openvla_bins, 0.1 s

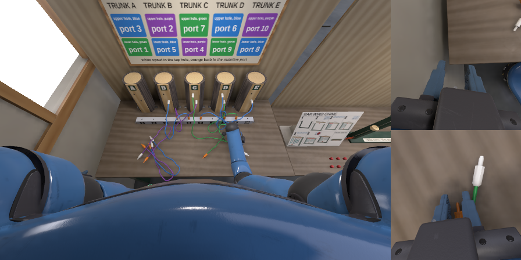R 320 113 924, 47 54 69, -32 84 -44, 23. L -548 201 618, -22 -5 97, 91 34 22, 36. Base. Head 0 62. Camera 1738, 0 -47 -88

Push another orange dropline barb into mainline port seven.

123 126 128 128 128 128 61 128 128 128 128 128 128 98 128 128 128 128 128
